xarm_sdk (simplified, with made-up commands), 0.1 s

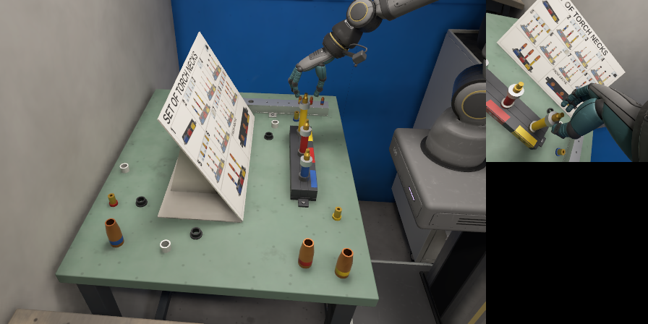R 416 -97 165, 0 0 -100, 100 -1 0, 34, tips 12 16 105, 20 63 106, 5 63 106. Base. Camera 514 737 627, 6 -76 -64, -100 -7 0
arm.set_servo_cartesian([415.8, -97.4, 164.8, -180.0, 0.1, 89.2])
arm.set_gripper_position(358)
arm.move_thumb(12.5, 16.3, 105.0)
arm.move_index(20.2, 63.0, 105.8)
arm.move_middle(5.3, 62.7, 105.7)
base.move(0.0, 0.0, 0.0)

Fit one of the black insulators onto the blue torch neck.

arm.set_servo_cartesian([416.6, -97.3, 174.7, -179.9, 0.1, 89.2])
arm.set_gripper_position(359)
arm.move_thumb(12.6, 16.9, 105.0)
arm.move_index(20.2, 62.5, 105.8)
arm.move_middle(5.3, 62.1, 105.7)
base.move(0.0, -0.2, 0.0)
